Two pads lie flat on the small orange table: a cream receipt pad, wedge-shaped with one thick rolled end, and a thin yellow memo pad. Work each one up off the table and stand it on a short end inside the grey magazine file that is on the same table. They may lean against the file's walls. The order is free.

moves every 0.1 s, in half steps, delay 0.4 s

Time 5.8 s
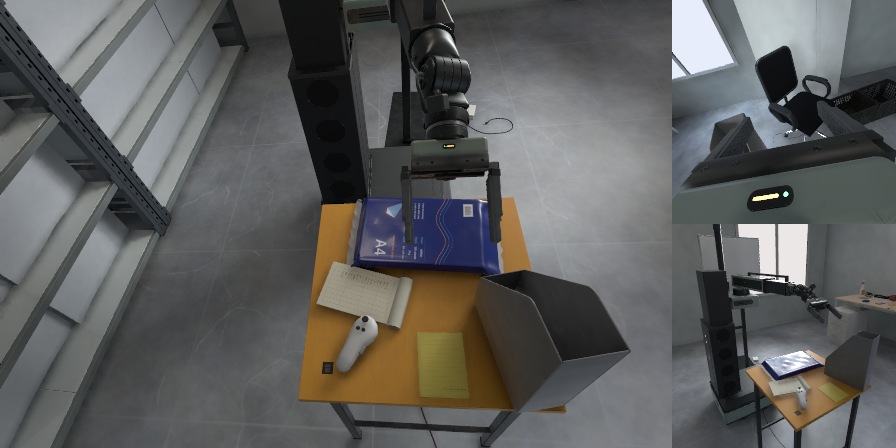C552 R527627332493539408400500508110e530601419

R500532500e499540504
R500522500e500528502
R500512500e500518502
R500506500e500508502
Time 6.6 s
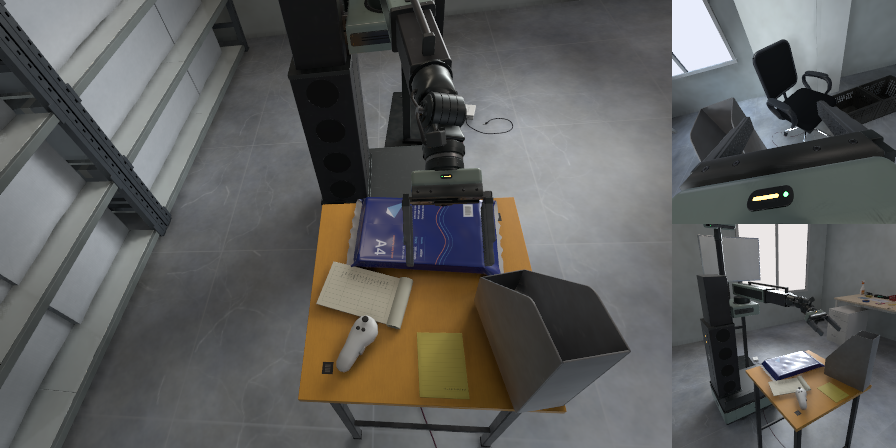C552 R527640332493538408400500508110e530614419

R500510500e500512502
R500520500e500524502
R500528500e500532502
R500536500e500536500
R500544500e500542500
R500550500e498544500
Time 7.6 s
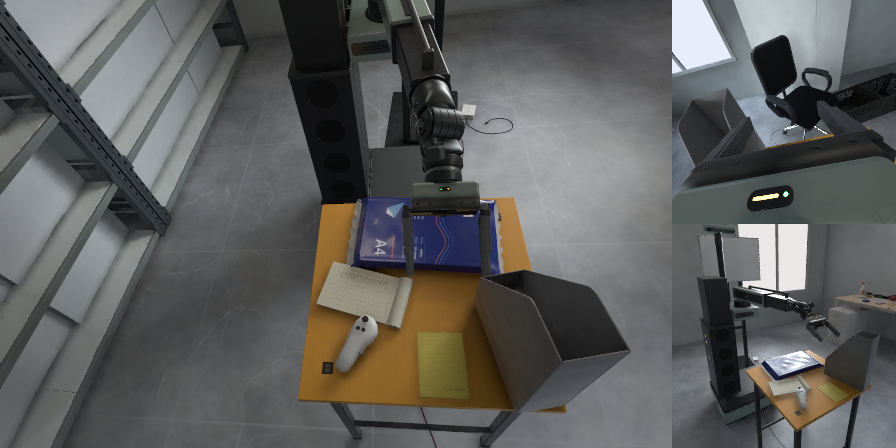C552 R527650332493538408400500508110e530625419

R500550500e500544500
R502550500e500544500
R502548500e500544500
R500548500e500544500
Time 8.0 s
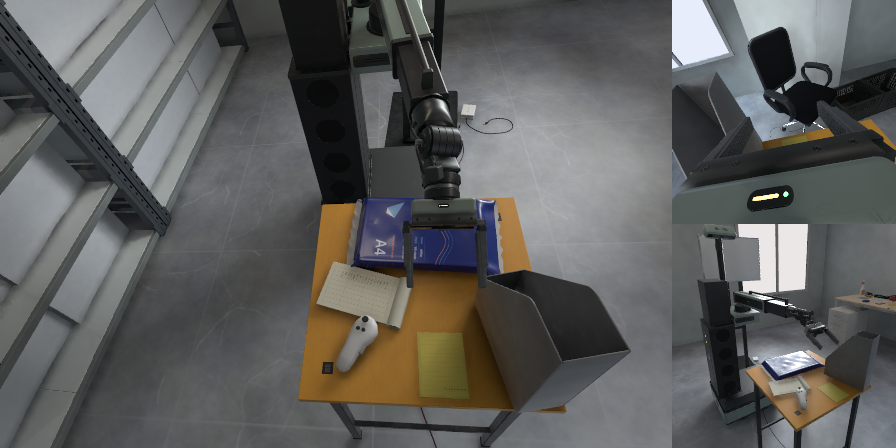C552 R527662332493539408400500508110e530635419

R500550500e498544500
R500550500e498544500
R500550500e498544500
R500550500e498544500
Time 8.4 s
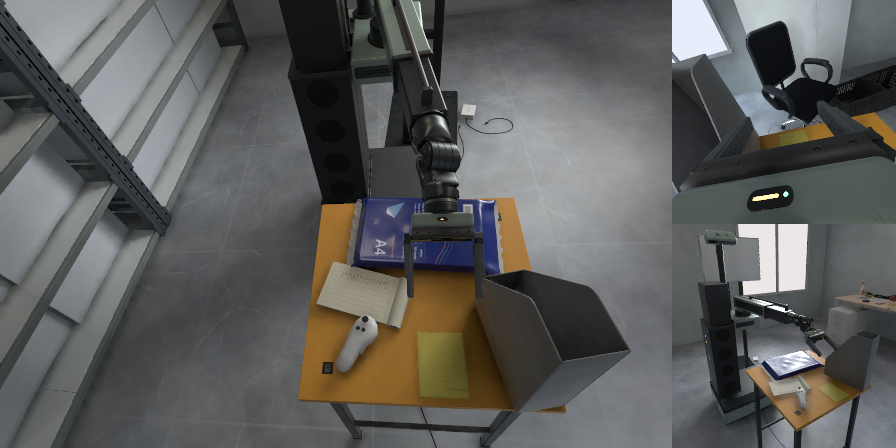C552 R527670332493539408400500508110e530645419

R500548500e500544500
R500548500e500544500
R500548500e500544500
R500550500e498544500
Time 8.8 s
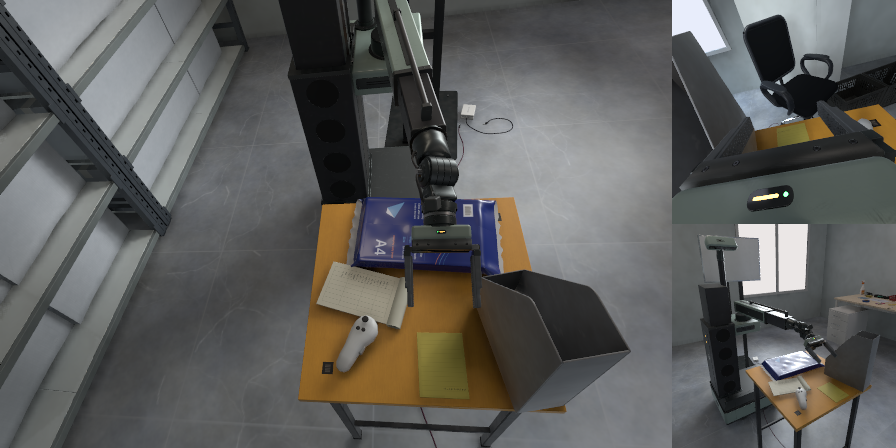C552 R527682332493539408400500508110e530655419

R500550500e500544500
R500550500e500544500
R500548500e500544500
R500550500e500544500
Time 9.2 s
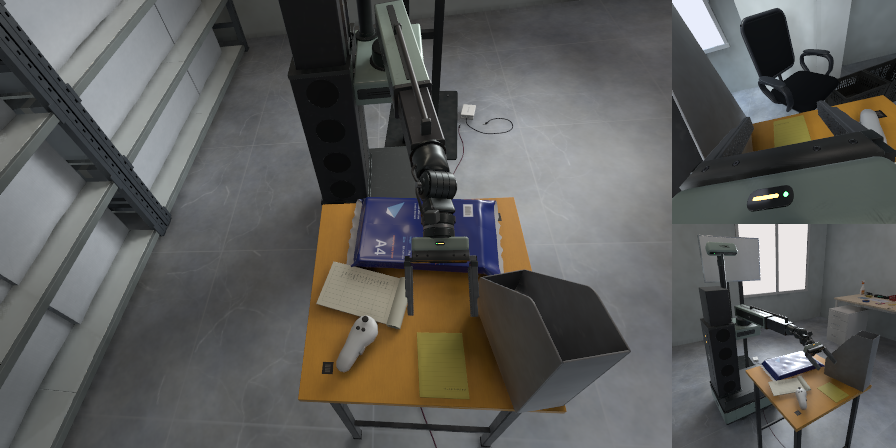C552 R527690332493539408400500508110e530665419

R500550500e500544500
R500548500e500544500
R500548502e500544500
R502544500e500544502
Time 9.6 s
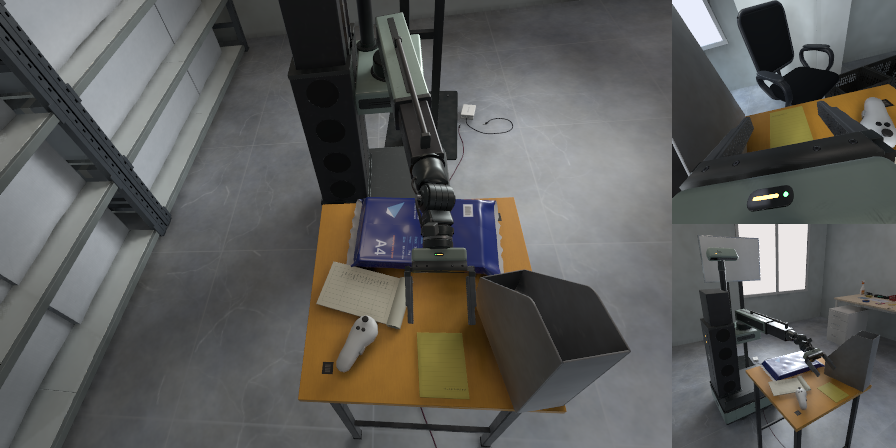C552 R527702332493539408400500508110e530675419

R500538500e500544502
R500528500e500534502
R500518500e500520502
R500508500e500508500
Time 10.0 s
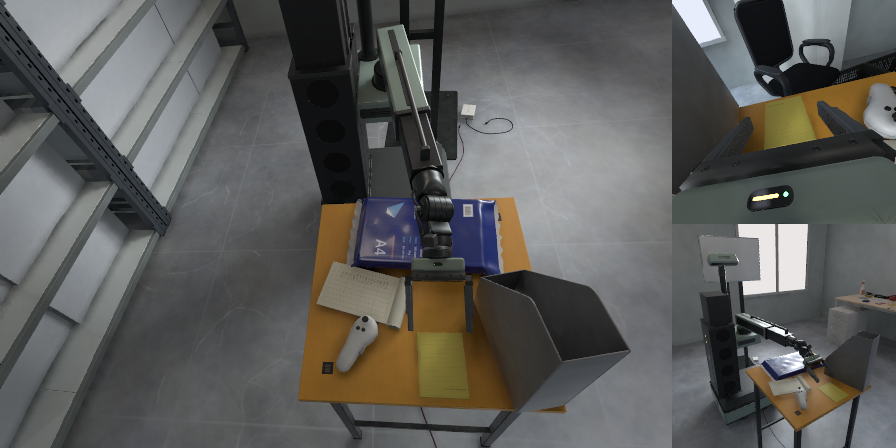C552 R527712332493539408400500508110e530685419

hold
hold
hold
R502500500
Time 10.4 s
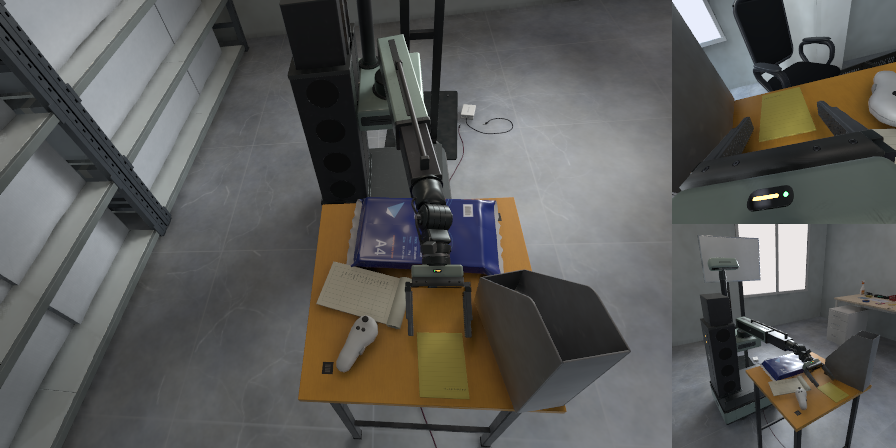C552 R527716332493538408400500508110e530691419

R501504502502500499500
R503506503
R503506503502500499500
R503508503504498501500
R500508502504498501500
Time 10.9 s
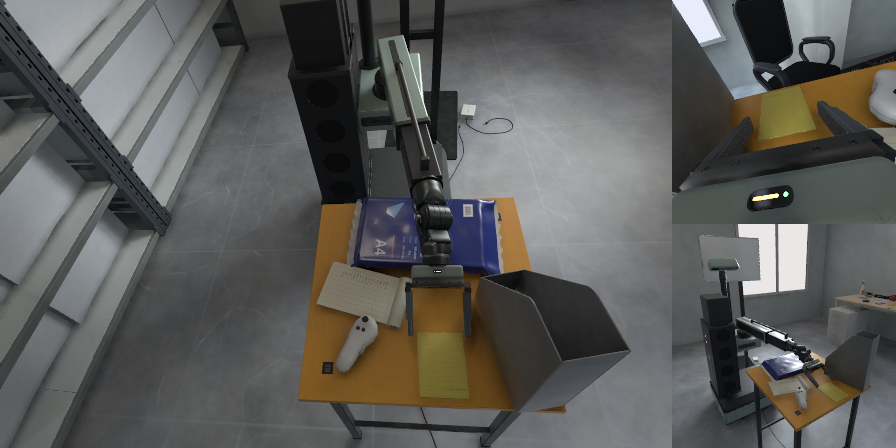C552 R527717333493538408400500508110e530691420

R500508500504500499500
R500508500
R500506500504500499500
R500506500
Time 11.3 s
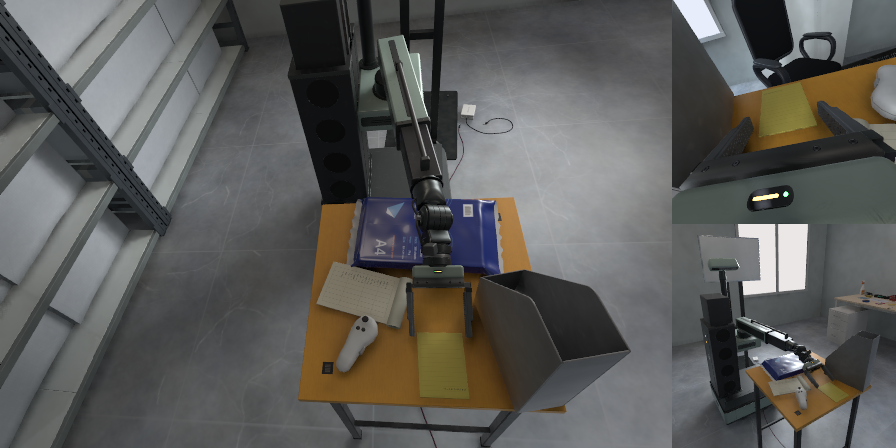C552 R527718333493540409400500507110e530691420

R500506500504500501500
R500506500
R500506500502500499500
hold
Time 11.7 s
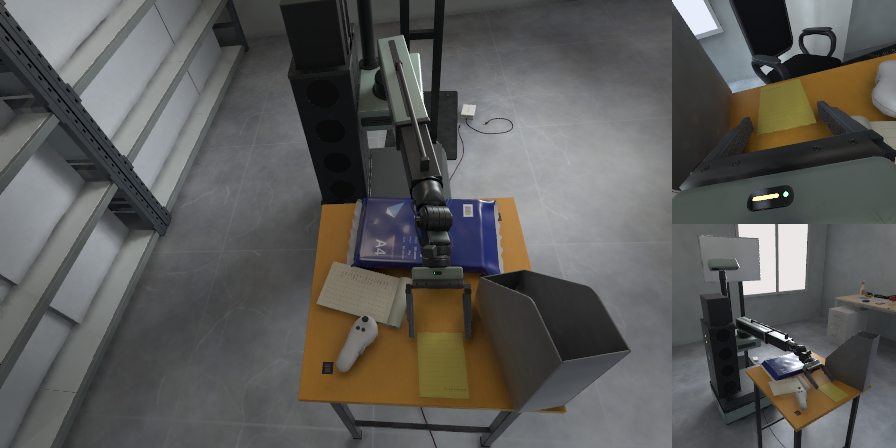C552 R527719333494543410400500507110e530691419

hold
R500502500500500500497
hold
hold
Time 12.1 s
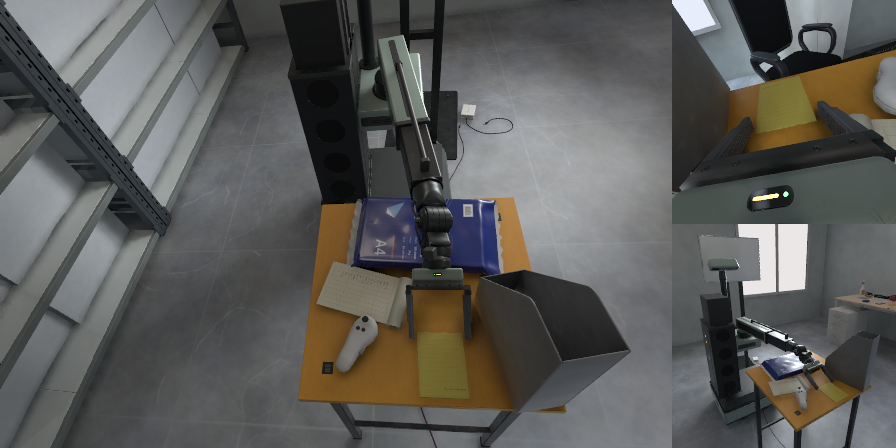C552 R527720333494544411400500507110e530691418

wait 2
R500500498500500500497
hold
R500500498500500500497
hold
R500500500500500500497
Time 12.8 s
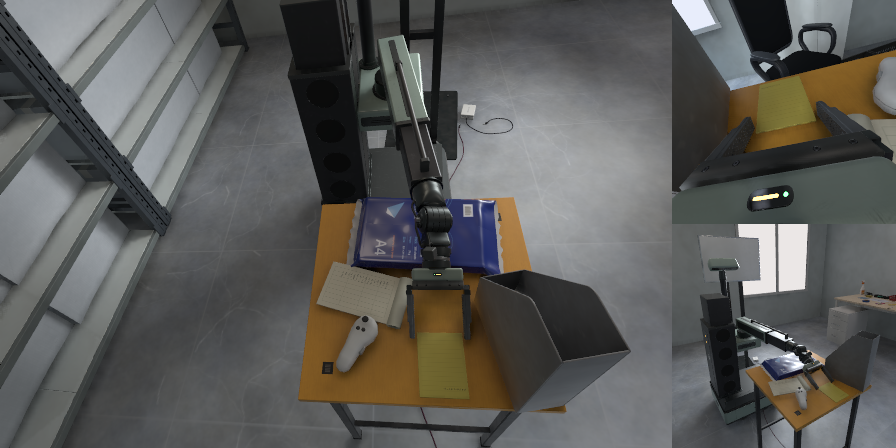C552 R527720333494544411400500507104e530691418

hold
R500502500500500500497
hold
hold
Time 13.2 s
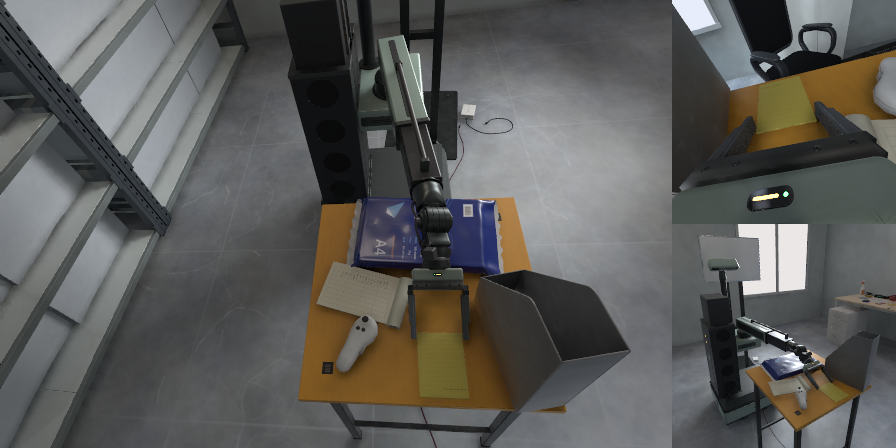C552 R527720333494544411400500507099e530691418

R500500500
R500494500e502494500
R500488500e502486499
R502478500e502478499
R502472500e502472499
R500464500e500464500
R500460500e500460500
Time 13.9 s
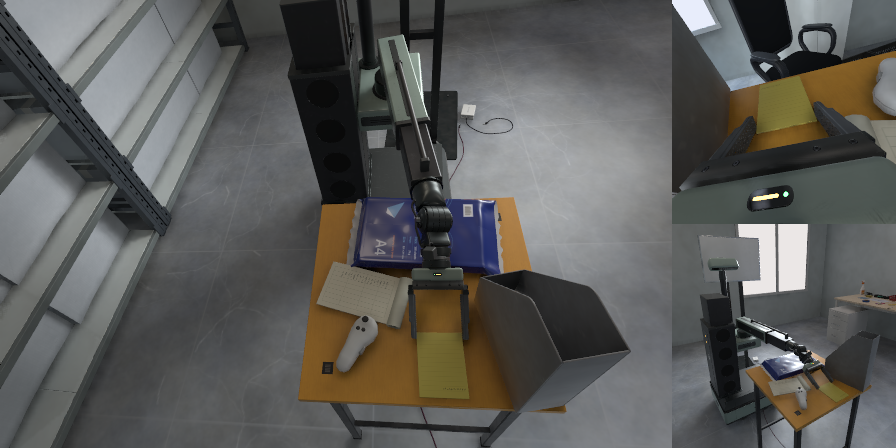C552 R527719333494544411400500507099e530690418

R500454500e500458500
R500448500e501456502
R500444500e501456504
R500446500e501456502
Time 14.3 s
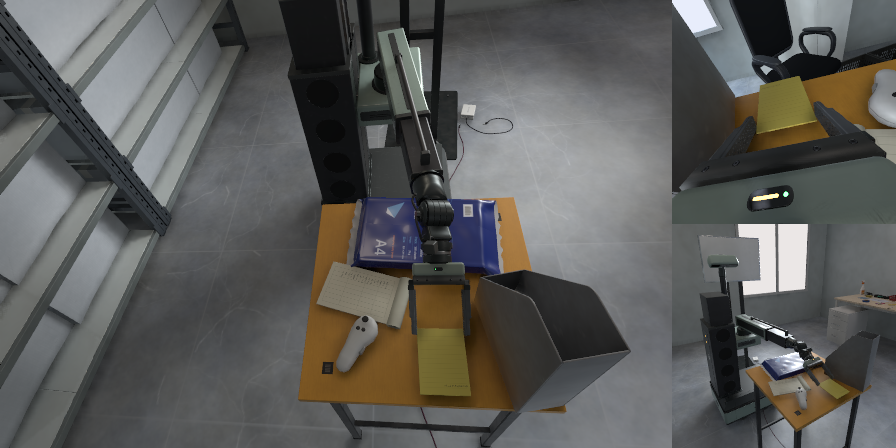C552 R527711333494544411400500507099e530682418

R500450500e500456500
R500450500e500456500
R500448500e500456502
R500450500e500456500
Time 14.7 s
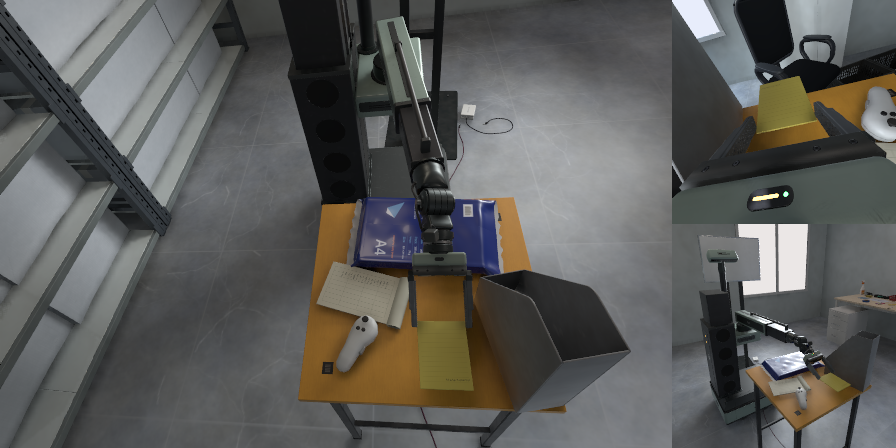C552 R527701333494543410400500507099e530672419

R500450500e500456500
R500450500e500456500
R500450500e500456500
R500450500e500456500
